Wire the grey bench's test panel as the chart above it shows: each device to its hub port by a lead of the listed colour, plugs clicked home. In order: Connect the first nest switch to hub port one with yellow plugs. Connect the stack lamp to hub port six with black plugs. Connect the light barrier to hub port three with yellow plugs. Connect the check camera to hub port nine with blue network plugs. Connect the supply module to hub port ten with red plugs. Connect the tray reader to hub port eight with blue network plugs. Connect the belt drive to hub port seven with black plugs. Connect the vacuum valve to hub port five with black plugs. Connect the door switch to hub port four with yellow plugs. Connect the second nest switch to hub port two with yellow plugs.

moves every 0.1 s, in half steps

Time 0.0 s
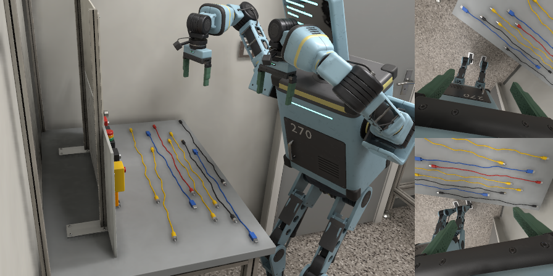C527 R497636637500600500434500575110e543582699 L561622565500600499434501575110e603589505

L500500500500500500460
L503508491497496501460
L511520474493490502460
L518534458489482503460
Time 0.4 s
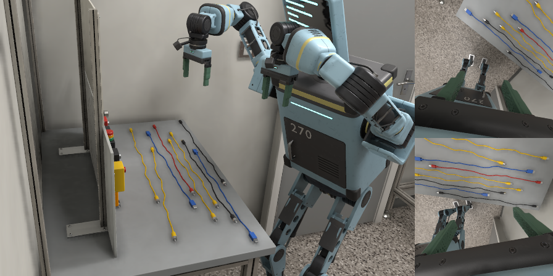C527 R497636637500600500434500575110e543582699 L563625561499600495430502571065e604589503

L523546442486476504460
L530558428482470504465
L535566415477466507500
L539572408475462506500e551506454
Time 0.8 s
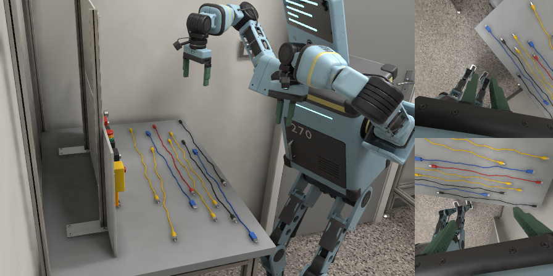C527 R497636637501600500434500575110e543582699 L569638544497598480415508552023e612592493

L542574404475460506500
L543574403475460506500
L543576403475460506500
L542576404472460508500e535518470
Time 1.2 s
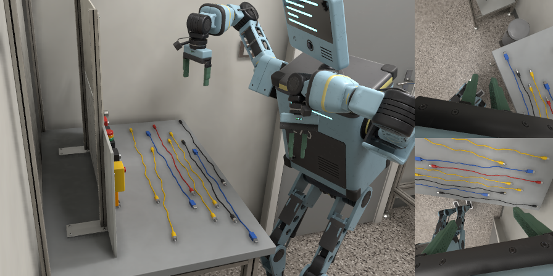C527 R497636637500600500434500575110e543582699 L579655523501592461403510521023e622596483

L544574405472460508500e540498480
L543572407475460506500e535500482
L543570409475460506500e525522477
L538566416477464505500e516534476
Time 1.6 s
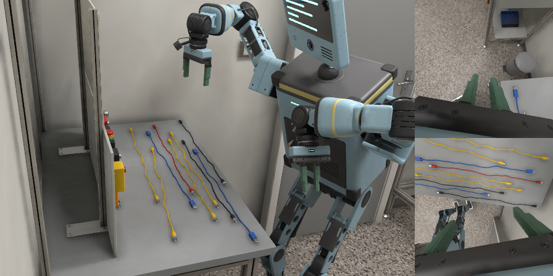C527 R497636637501600500434500575110e543582699 L588671502511583445401506489023e629598478

L535558427479470506500e516530478
L527544444484476505500
L520534458488482504500
L513522473491488501500
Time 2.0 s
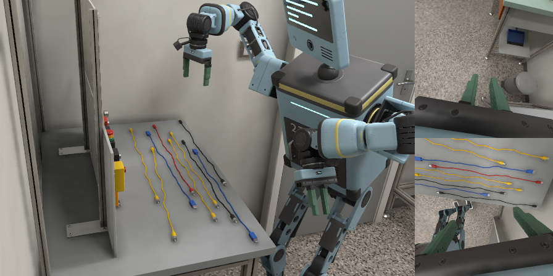C527 R497636637500600500434500575110e543582699 L594681491518577439404500472023e632605474

hold
hold
hold
L500500500
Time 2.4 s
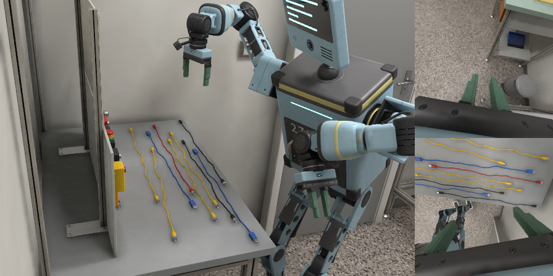C527 R497636637500600500434500575110e543582699 L594681490519576438404500471023e632605474

E510508
E535528
E565551
E583566
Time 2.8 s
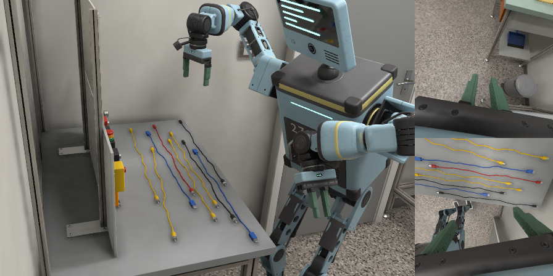C527 R497636637500600500434500575110e543582699 L594681490519576438404500471023e632605474

E579563
E555544
hold
hold
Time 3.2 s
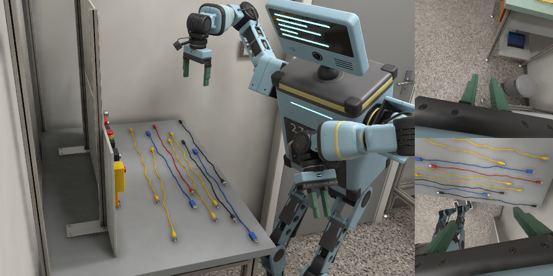C527 R497636637500600500434500575110e543582699 L594681490519576438404500471023e632605474

hold
hold
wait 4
R497504503
R493508505499502501500
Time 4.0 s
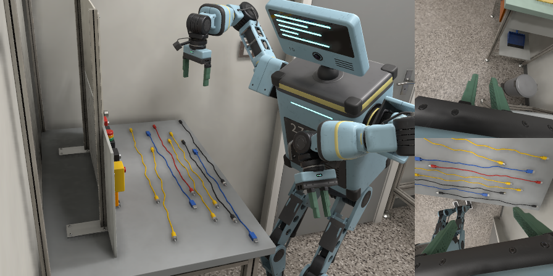C527 R496636637500600500434500575110e543582699 L594681490519576438404500471023e632605474

R489512506e493514510
R488516508497504503500e491520513
R484520509497504503500e491524516
R482524511496504504500e490528518
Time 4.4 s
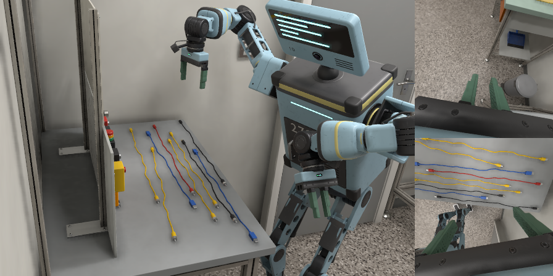C527 R493640639498600498436500577110e541586702 L594681490519576438404500471023e632605474

R478530510496506504500e488534519
R476536508495506503500e485538519
R475540507493504505500e483544519
R472544504495504506500e481546518
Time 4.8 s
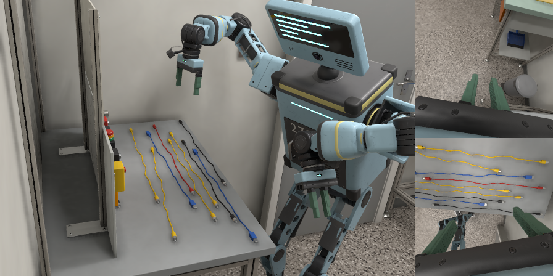C527 R488648641495600494439501579110e538595706 L594681490519576438404500471023e632605474

R473550500495504506500e475552516
R473554494493504507500e474558514
R472554486493502507500e471562512
R473558476493500507500e466562505
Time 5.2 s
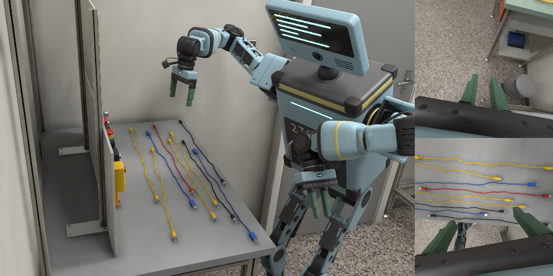C527 R482661639490599489441503581110e532607709 L594681490519576438404500471023e632605474

R474560466493498510500e463562496
R475562456492496512500e461566492
R478560443491494513500e460570488
R481554429489492515500e456566480
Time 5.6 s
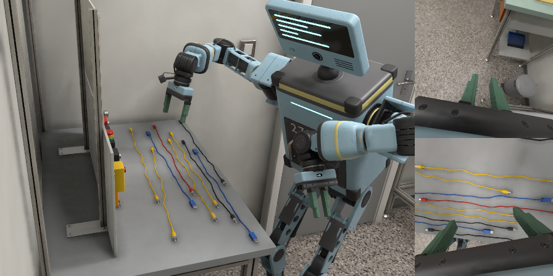C527 R477674628481597483438502578110e523622707 L594681490519576438404500471023e632605474

R484550416488486516500e450564466
R487542400487482521500
R489526380483474528500
R493510364478466534500e450548445
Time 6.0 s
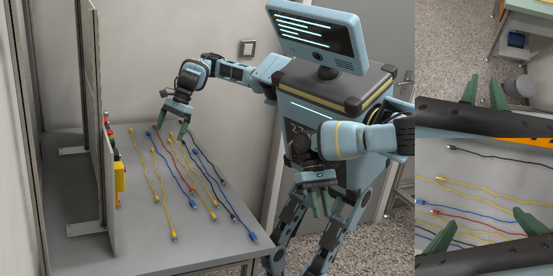C527 R474682604469589468425498567110e512636698 L594681490519576438404500471023e632605474

R496484349470454543500e457534446
R506458341465444551500e463522448
R520442349465440554500e467514447
R536430361465438557500e473508455
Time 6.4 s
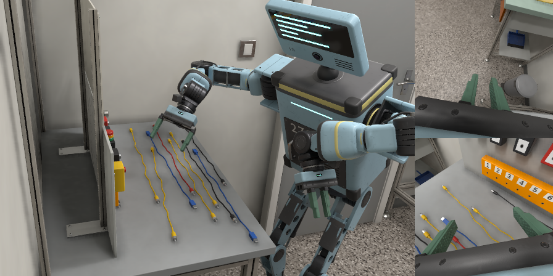C527 R476673570461563433408478533110e503642686 L594681490519576438404500471023e632605474

R553424375465438557500e478502459
R573422386466436558500e478498459
R591422399468434563500e479496457
R602422417467434567500e482492460
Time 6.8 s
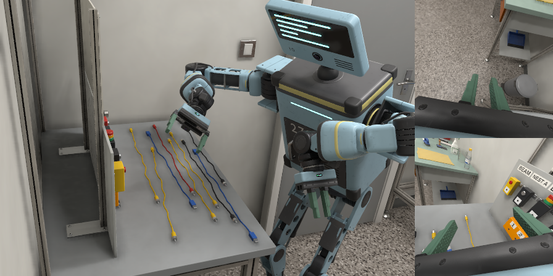C527 R490658548476533409416446502110e498642675 L594681490519576438404500471023e632605474

R604428438467436573500e485488465
R596440462470442578500e490484475
R576450485473452581500e495480488
R557464500476460578500e497480500
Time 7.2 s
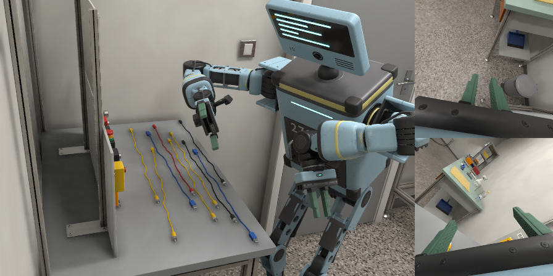C527 R512644538511506401470405491110e495638669 L594681490519576438404500471023e632605474

R547478510480464576500
R552488514483464576500
R565500518484458575500
R580516521487450574500e496480486
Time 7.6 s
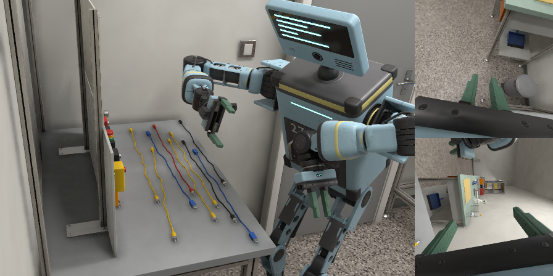C527 R526642541538508408528404503110e495633669 L594681490519576438404500471023e632605474

R589532529493444574500e495480482
R591550539497440572500e494476476
R581562548500438572500
R564570555502438569500
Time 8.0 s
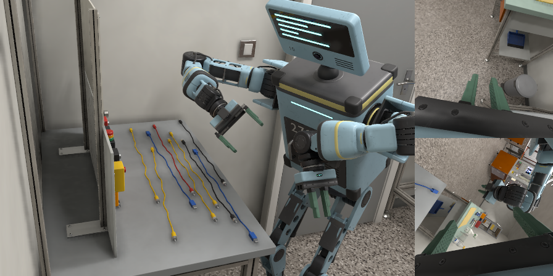C527 R544654550564536432568433529110e494628664 L594681490519576438404500471023e632605474

R540574557505442566500
R519574557509446565500
R499570558511448563500
R482564556513452560500
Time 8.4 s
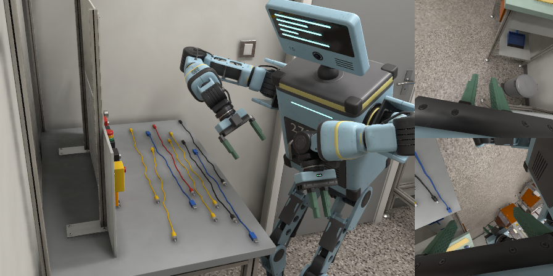C527 R547669563560571462575466557110e493622659 L594681490519576438404500471023e632605474

R468558554513456557500
R455548551514458556500
R447538544516462552500
R441528539515468549500
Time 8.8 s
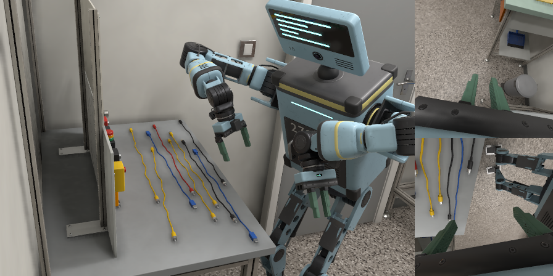C527 R537679574534593486564488576110e494616655 L594681490519576438404500471023e632605474

R440518534515472546500
R441510530515474543500e505472486
R443504524515478540500e506468484
R446498521513482536500
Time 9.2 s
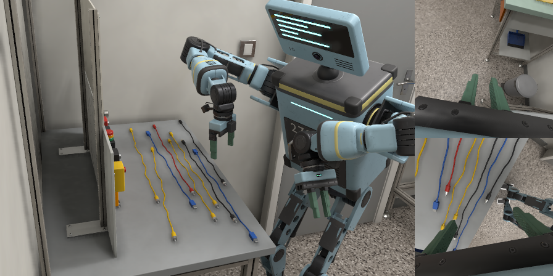C527 R524681580504600500551498586110e495610652 L594681490519576438404500471023e632605474

R451494518512484532500
R457492515510486528500
R462490512511490523500
R468490509510492519500
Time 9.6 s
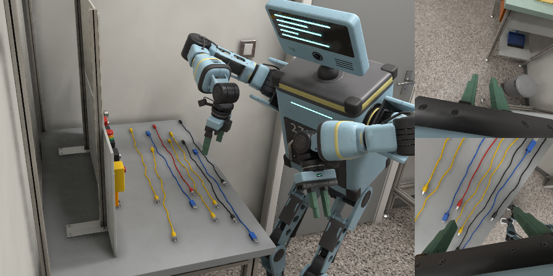C527 R515679584484598508542499591110e496607650 L594681490519576438404500471023e632605474

R475490507505492515500
R482494505503496511500
R489496503503498508500
R496498502
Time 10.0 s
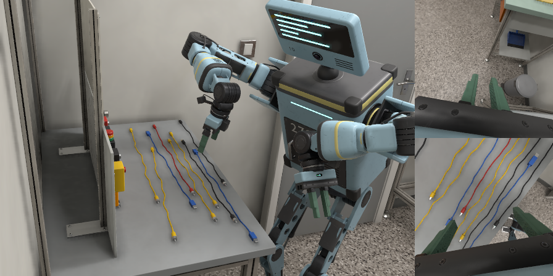C527 R511678585476597510539500592110e496605649 L594681490519576438404500471023e632605474

hold
hold
B501499499
B504496491
B510491476
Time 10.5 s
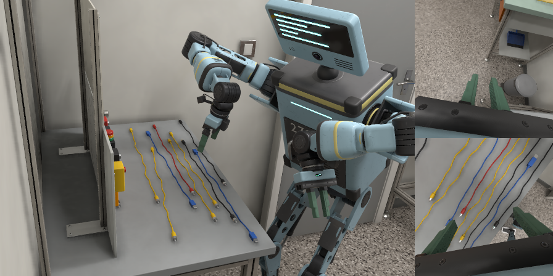C527 R511678586476596510540500591110e496605650 L593681490518577438404500472023e630605474

B517484461
B524478448
B528473439
B530470433
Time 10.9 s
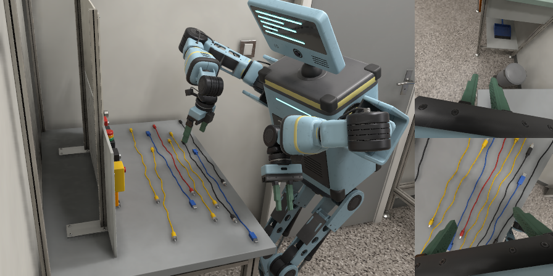C527 R496678604478597514554500584110e491605670 L563681497509577436401500487023e598605476

B530470431
B529471433
B526473438
B522478448
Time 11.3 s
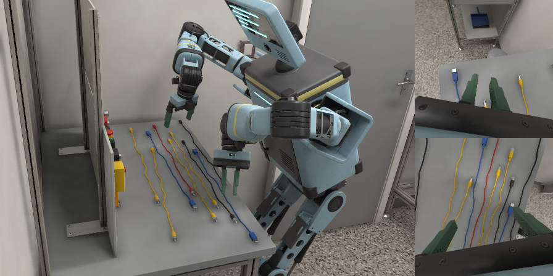C527 R482678629481597517568500573110e489605698 L528681512497576436400500505023e554605486

B517484460
B511490475
B505496490
hold
